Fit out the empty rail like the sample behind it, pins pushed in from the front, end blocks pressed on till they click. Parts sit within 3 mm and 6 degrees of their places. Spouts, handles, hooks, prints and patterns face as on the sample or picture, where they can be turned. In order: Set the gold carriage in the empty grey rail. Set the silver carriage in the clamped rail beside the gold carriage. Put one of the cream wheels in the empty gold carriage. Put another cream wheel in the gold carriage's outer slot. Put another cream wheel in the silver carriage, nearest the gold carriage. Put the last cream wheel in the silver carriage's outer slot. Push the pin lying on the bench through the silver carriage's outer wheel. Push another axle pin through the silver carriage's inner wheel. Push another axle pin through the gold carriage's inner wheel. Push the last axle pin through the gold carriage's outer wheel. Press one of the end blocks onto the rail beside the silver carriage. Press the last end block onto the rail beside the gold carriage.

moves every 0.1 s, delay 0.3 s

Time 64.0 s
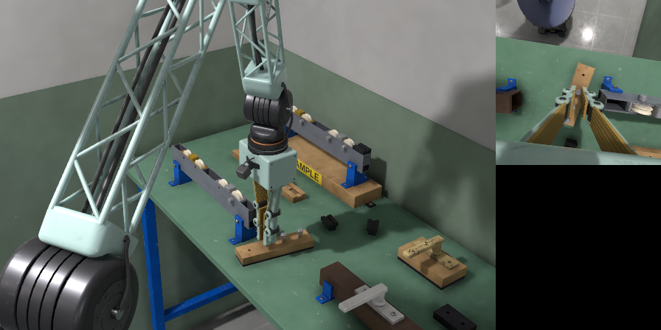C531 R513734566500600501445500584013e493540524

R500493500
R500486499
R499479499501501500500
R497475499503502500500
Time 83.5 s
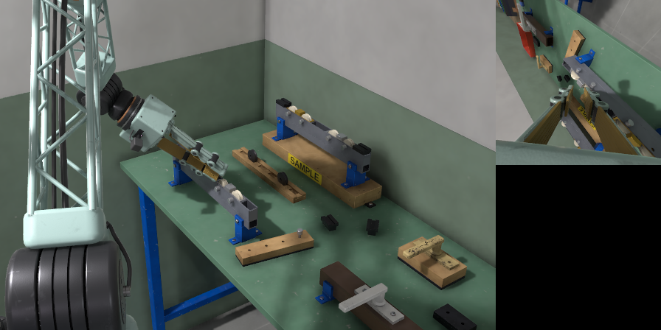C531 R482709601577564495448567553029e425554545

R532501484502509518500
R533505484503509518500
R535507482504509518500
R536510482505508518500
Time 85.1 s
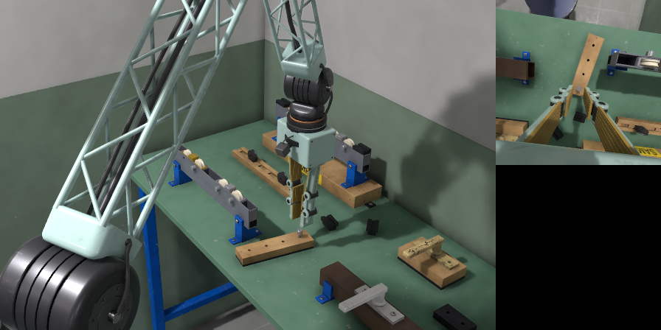C531 R534725574499600500446500584029e503541520

hold
hold
R500508501
R499515501
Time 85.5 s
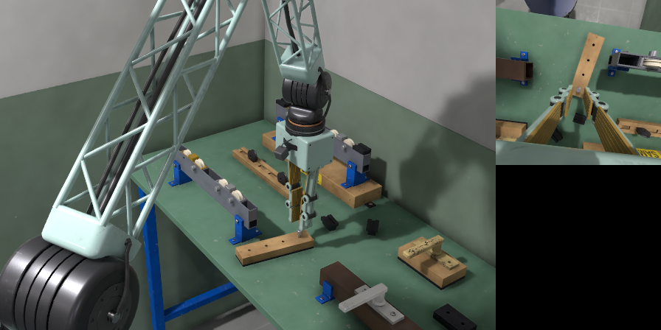C531 R534727574500600500446500584029e503542521

R499518501
R500513500
R500507500
hold
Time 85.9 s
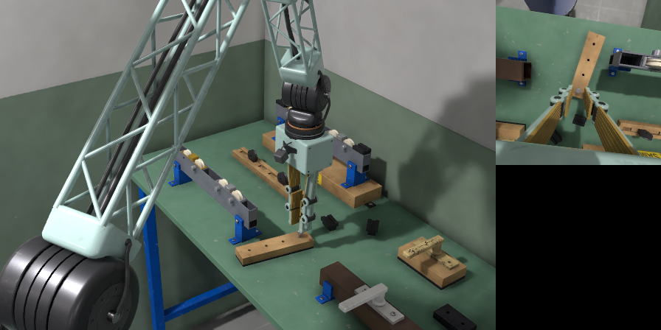C531 R534730574500600500446500584029e504544522

hold
hold
R500500500500500500471
hold
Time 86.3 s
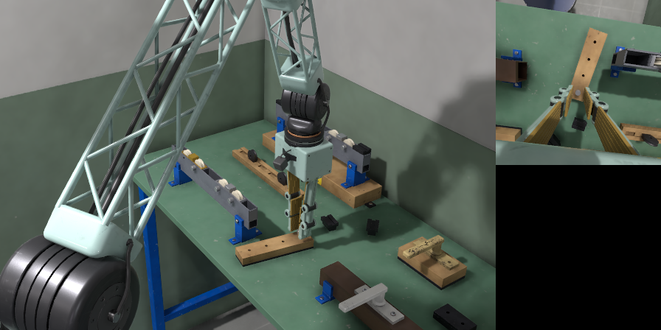C531 R534734574500600500446500584029e505547524

hold
hold
hold
hold
hold
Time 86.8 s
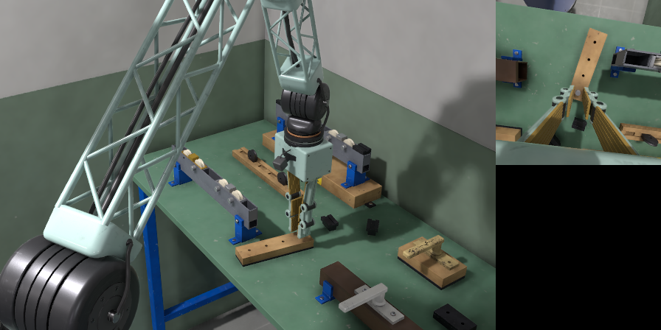C531 R534734574500600500446500584016e505547524

hold
R500499500
R500493500
R500486500
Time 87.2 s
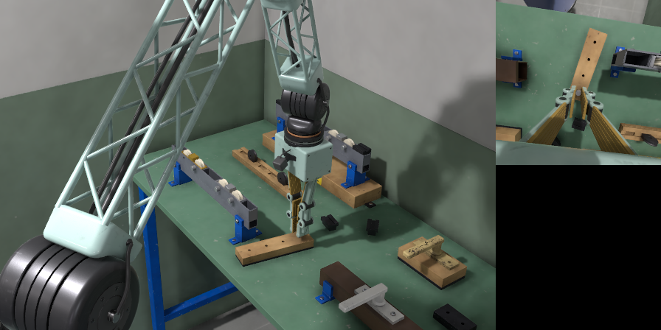C531 R534734574500600500446500584012e505547524

R497478502500499500500
R491474505499498498500
R478473514495496494500
R467474523491494490500
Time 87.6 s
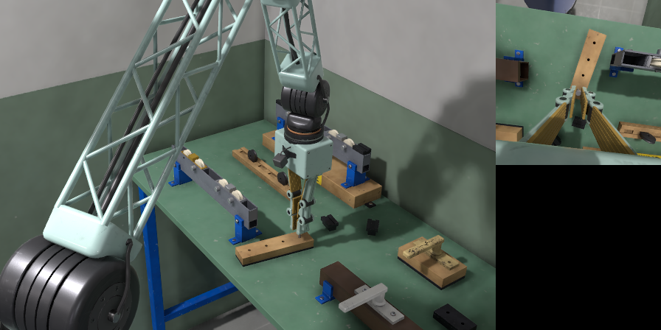C531 R534731574500600500446500584012e504545523

R461479527489493486500
R461482527490492484500
R462484525492492483500
R463485524493492483500
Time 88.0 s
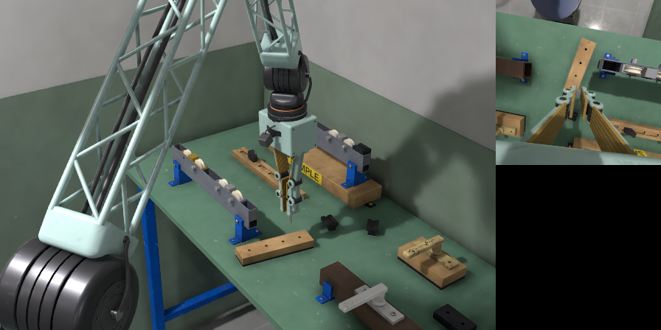C531 R525720580507600495441508581012e491538523

R464487522494492482500
R465488521496492482500
R465490520497491482500
R466492520498490482500
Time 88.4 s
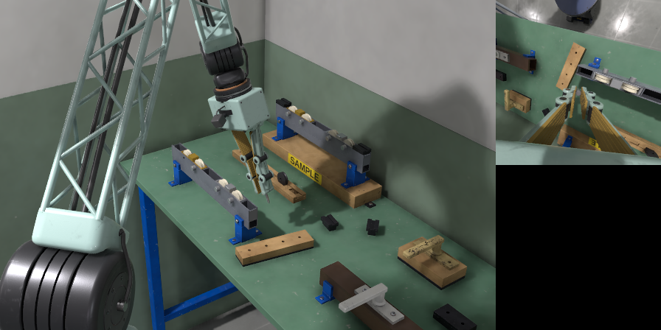C531 R509712590531594485437532571012e467540532

R466495520499490482500
R466497518499490482500
R466500517500490482500
R466503516500489482500
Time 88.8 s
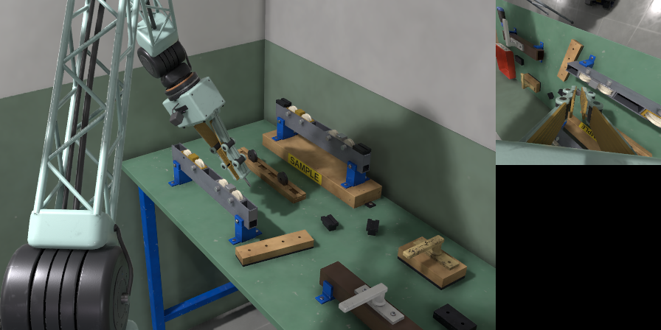C531 R494707599555582486439551561012e445544539

R467507516500488482500
R468509515501488483500
R469512514501488484500
R469513513501488484500
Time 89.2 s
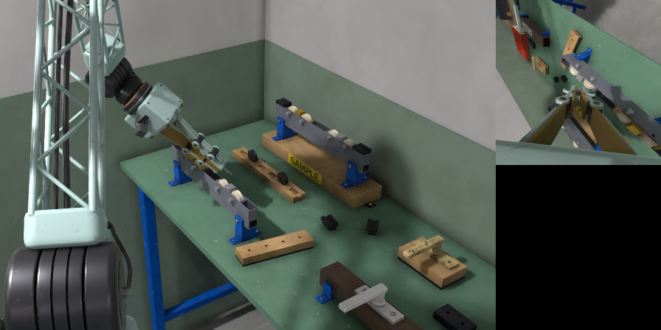C531 R480707606575566495446566552012e425553545

R470515512502487484500
R471516512502486485500
R472516511502486485500
R471516512502486486500
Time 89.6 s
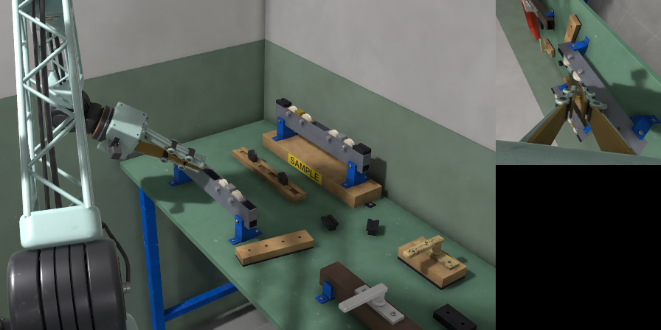C531 R466711613588546510455577545012e406568551

R471516513503485486500
R473515514504484487500
R474514517505484488500
R477513520506485489500
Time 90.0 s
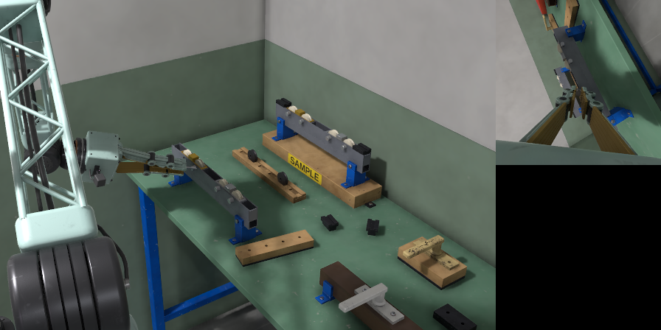C531 R454718618592526529464585539012e390585555

R488509525506489491500
R500506526506493494500
R508503519504497498500
R509500510502498500500
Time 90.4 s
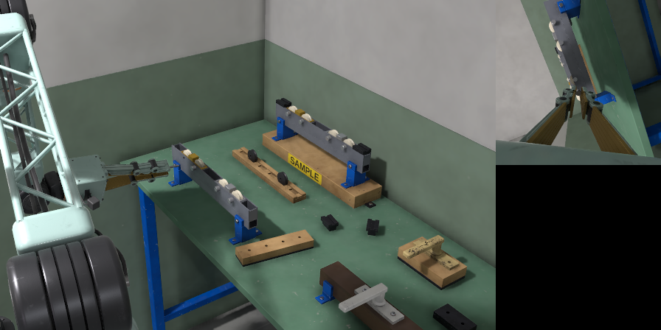C531 R442723625587508549471588538012e380602558

R508499504
R506500502
hold
hold
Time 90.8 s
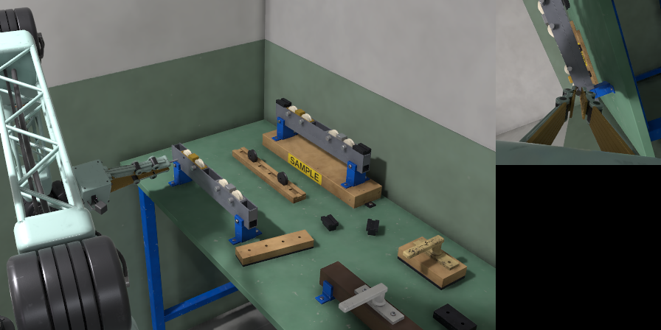C531 R443725633584500554473587542012e382611561

hold
R504499502
R508499504500499501500
R511499506499499502500
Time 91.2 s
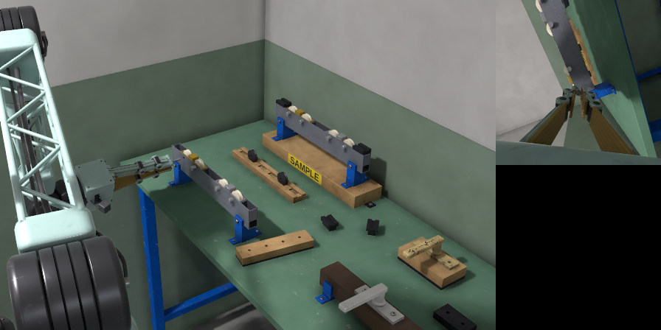C531 R444725634584500554473587542012e384610562

R511499506
R511500507499499501500
R512500508
R514500510
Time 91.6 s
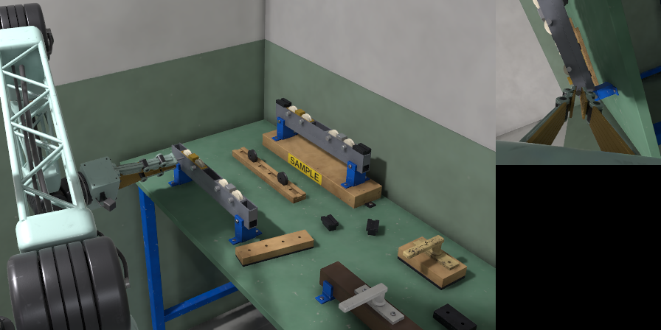C531 R448725636583502555471587541012e386609562

R514500509
R512500508
R512500507
R509500506
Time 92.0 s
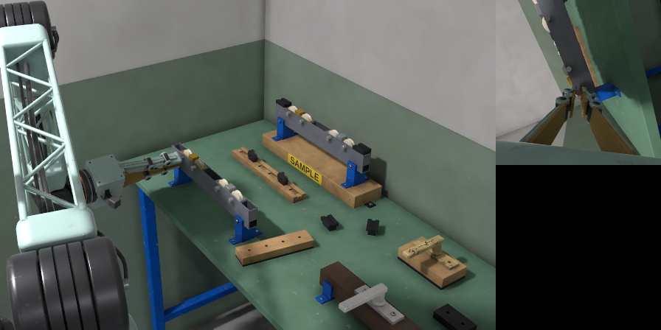C531 R450725638583503556470587540012e389608563

hold
hold
R503500502
R501500500500500500514
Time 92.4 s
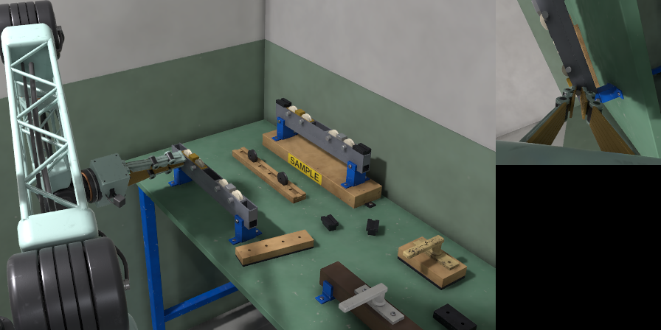C531 R452725639583503556470587540012e392608564

R501500500
R501500500
hold
hold
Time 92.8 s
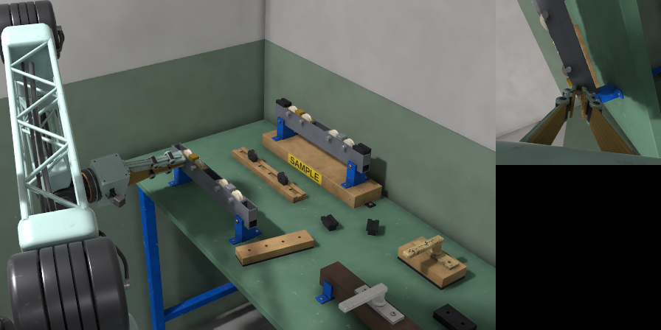C531 R452725639583503556470587540013e392608564

hold
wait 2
R496500498
R492500495
R487500492
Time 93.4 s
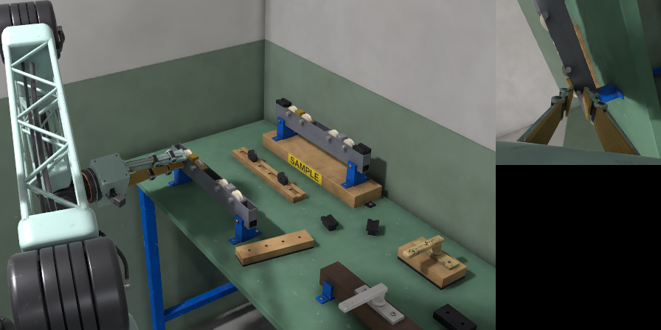C531 R453725639583503556470587540026e392608564

R485500490
R487500491
R492500494
R496500498
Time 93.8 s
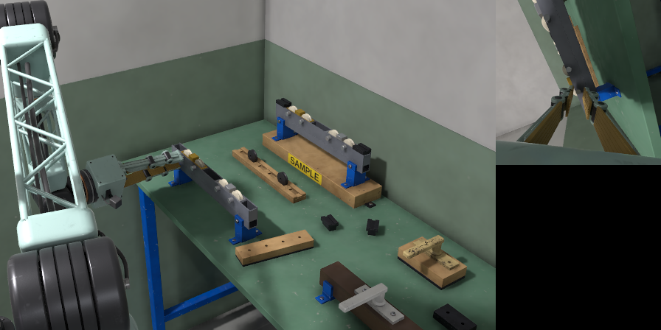C531 R448725636583503556470587540026e387607562

hold
hold
hold
R504500502500501500474
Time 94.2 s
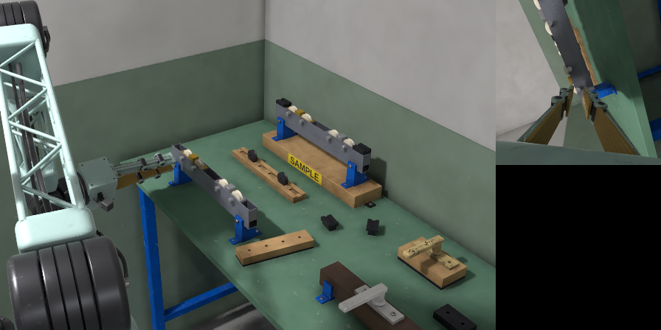C531 R445725634583503556470587540026e385607561

R508500505
R510501506
R509500506
R507500505
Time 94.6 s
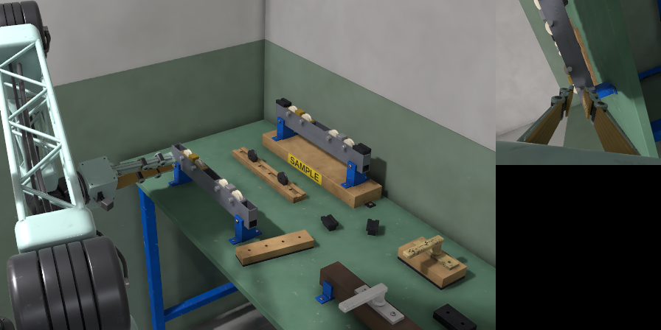C531 R446724635583503555470587540026e385607562

R506500504
R505500503
R505499503
R506499503
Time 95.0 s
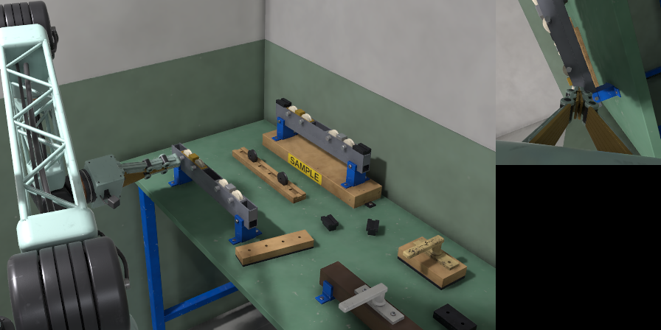C531 R450725637583503555471587540000e389608563

R508500505
R510500506
R511500507
R511500507
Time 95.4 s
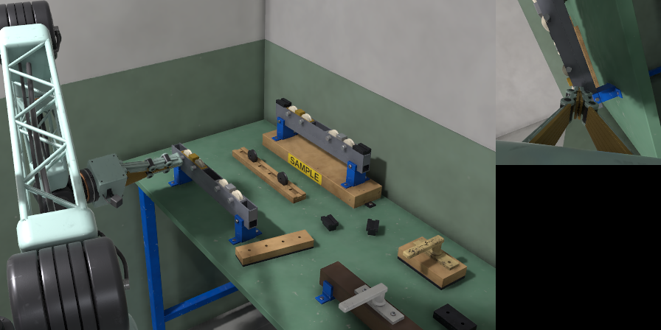C531 R451725638583503555470587540000e390608563

hold
hold
R503500502
R496500496501500500537
R486498483501501503500
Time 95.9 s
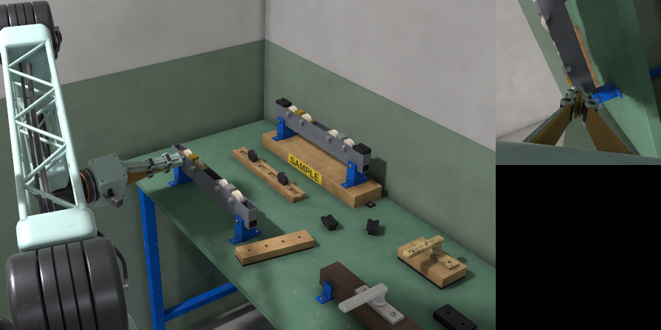C531 R451725638583503555470587540000e391608564

R479497472500503506500
R488494470502508510500
R504495474504513512500
R516493479506515513500
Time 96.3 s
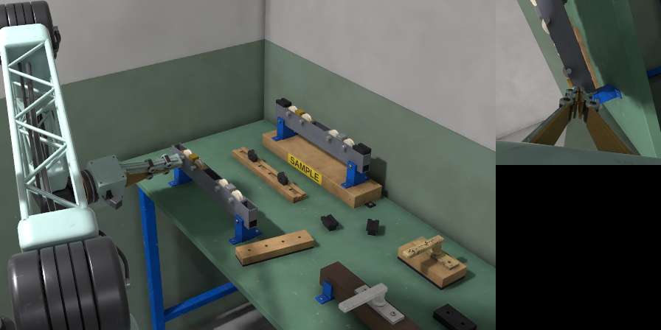C531 R450725635583504555469586541007e389607563

R519492482507516513500
R520491485507516513500
R520490486507516512500
R520490487507516512500
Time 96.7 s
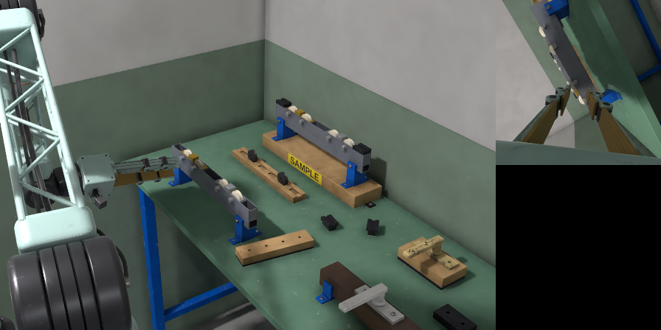C531 R449722624589514544463578550043e386596558

R520490487508515512500
R520489487508515512500
R520489487507515512500
R521490488507515512500
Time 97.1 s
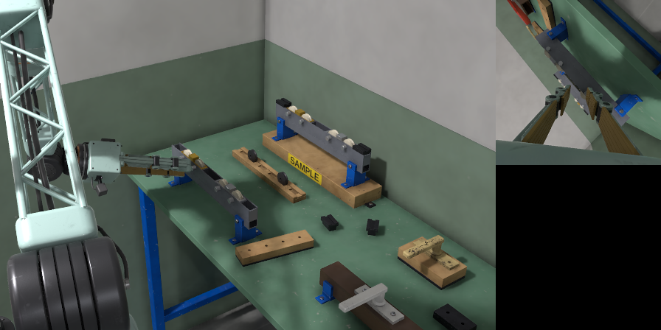C531 R458718618593526526463565567043e393585556

R521490487508515511500
R521490487508516511500
R522491488507516511500
R523492489507515511500
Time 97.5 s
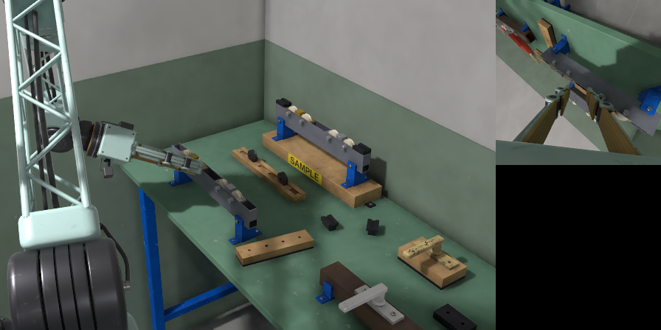C531 R466714613591540511468550581043e403574554

R523492489508515510500
R523493489508516510500
R524495491508516510500
R526497491507515510500
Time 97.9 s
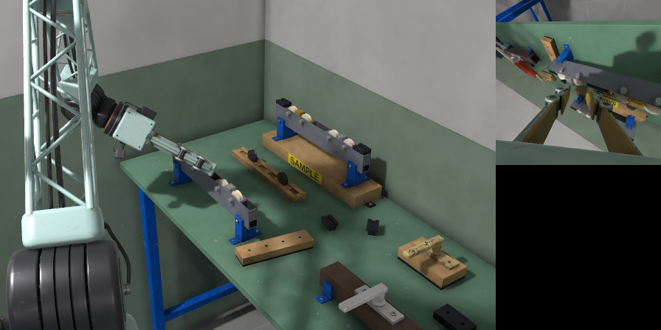C531 R476710607584554497481535592043e416563550

R526498491507515510500
R527499492508516510500
R527499494508516510500
R528501495508515510500
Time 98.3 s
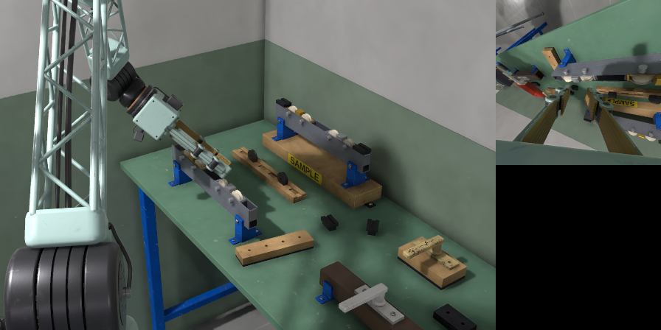C531 R486708603574566486499523597043e430555547

R528503495508515509500
R529504495509516509500
R529505496509516509500
R529506497509515508500
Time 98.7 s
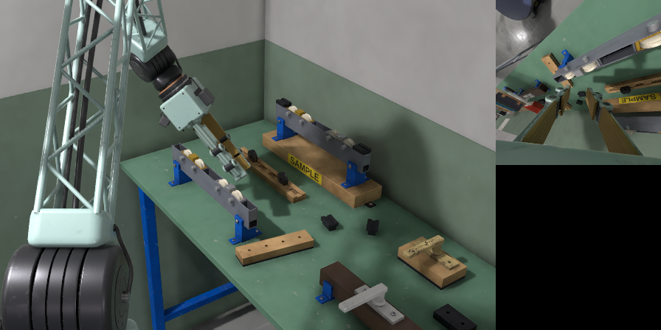C531 R498708600559578479519512597043e445550544

R529507498509515508500
R530507497509515508500
R532508497509516509500
R531510498509516508500
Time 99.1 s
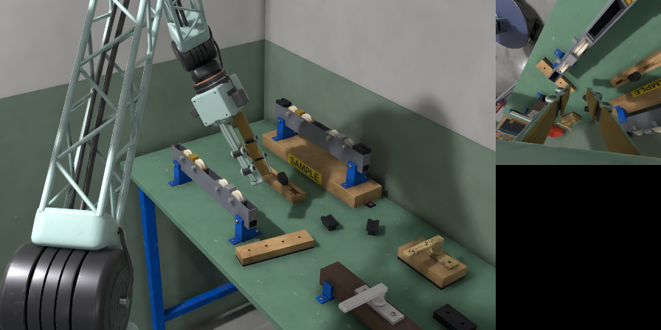C531 R510710599544587477541504591043e461548541

R532510498509515508500
R532510498510515507500
R533510497510516507500
R533511496510516507500
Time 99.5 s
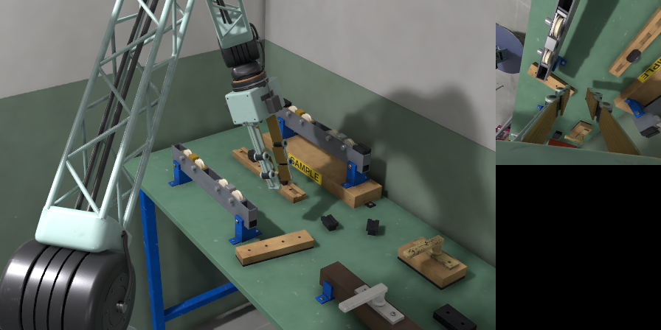C531 R525714598525595480564499577043e481549536

R534512496510516507500
R535513495510516506500
R534516494510515506500
R530522493508513505500
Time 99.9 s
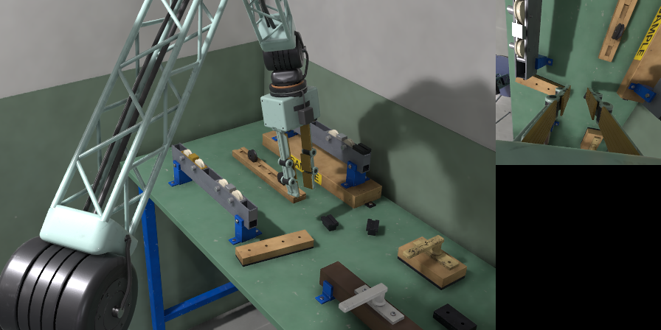C531 R537718597513598487578498562043e493550533

R524526494505511504500
R512522497503506502500
R504514499
R499507500
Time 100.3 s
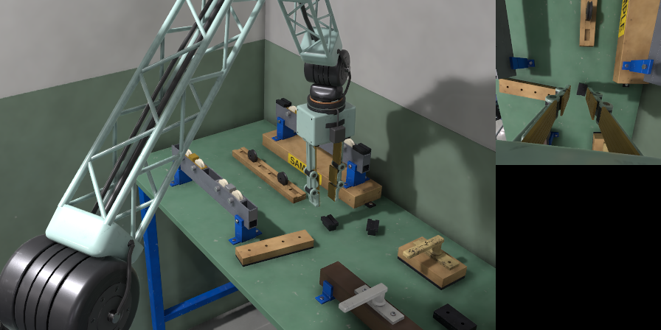C531 R552725594502600498591499542043e509553528

R500505500
R500502500500500500500
hold
R500500500
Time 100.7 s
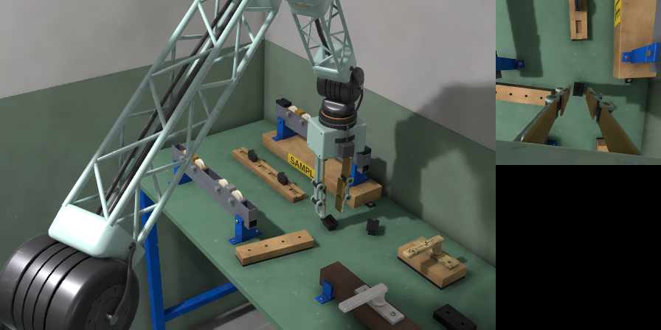C531 R555732594500600500593500537043e514558528

hold
R500502500
R500508501
R500515501
R500517500
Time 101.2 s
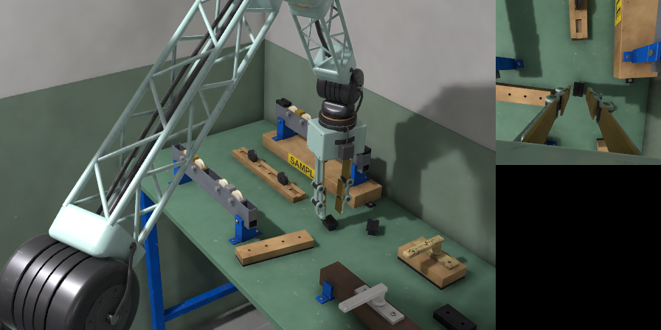C531 R555733593500600500593500537043e514558529

R500514500
R500507500
hold
hold
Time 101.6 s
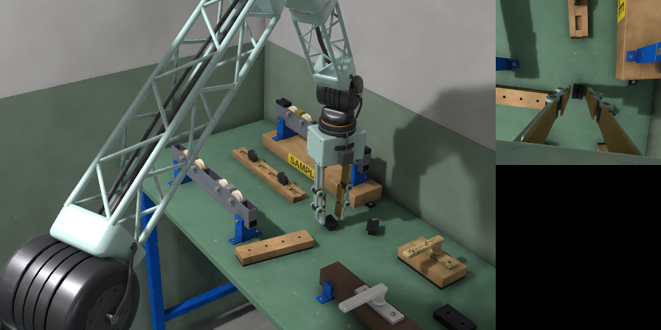C531 R555738594500600500593500537043e515562531

hold
R500500500500500500460
R500500500500500500460
R500500500500500500460
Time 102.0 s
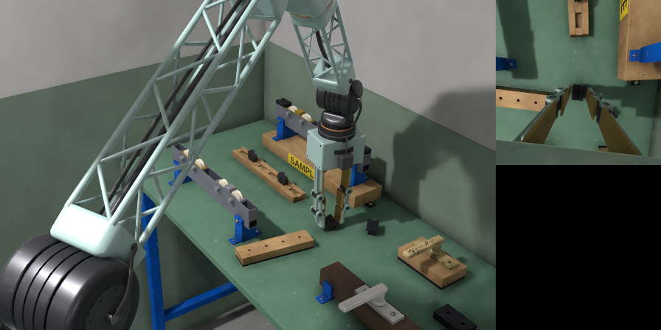C531 R555740594500600500593500537043e516563531

R500500500500500500467
hold
hold
R500499500
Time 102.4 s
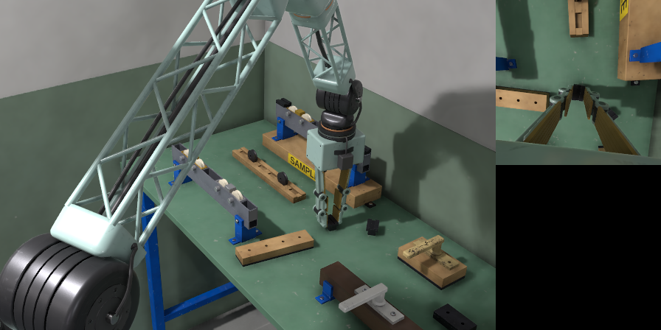C531 R555740594500600500593500537029e516563531

R497494499
R492487498
R480479495500498500500
R468475492499496500500
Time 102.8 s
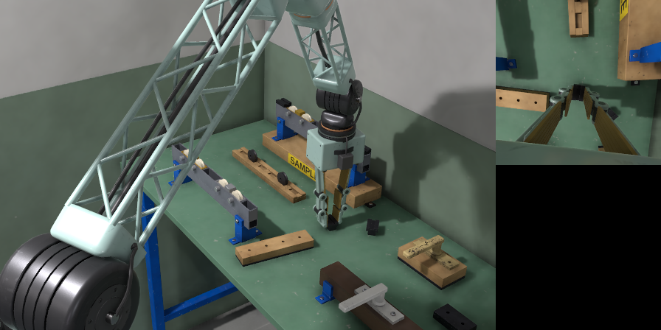C531 R555740594500600500593500537028e516563531

R460474491499495500500
R457474490498495500500
R457475490498495501500
R456475489498495502500
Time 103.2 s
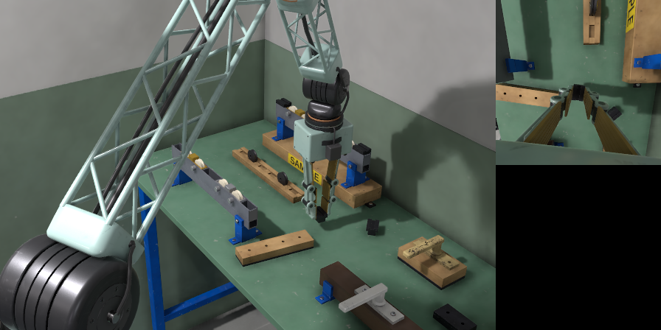C531 R545730591501600501591499541028e509554528

R456475489499495502500
R456475490499495502500
R456476490499495502500
R458480490498496502500
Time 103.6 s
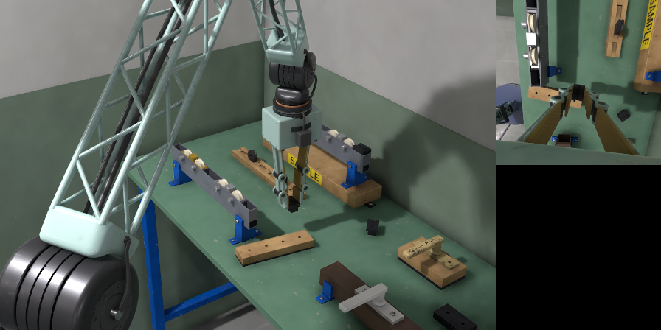C531 R526720587502600501588498547028e496541524

R464486491498497502500
R472493493499498501500
R484501496
R494505499499499502500
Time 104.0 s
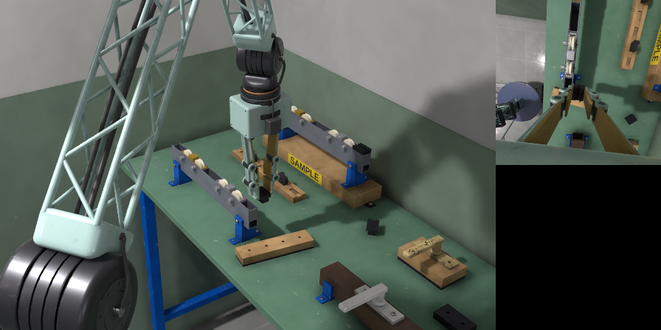C531 R508710582502600501585498553028e483530518

R500506500
R500505500
hold
R500501500
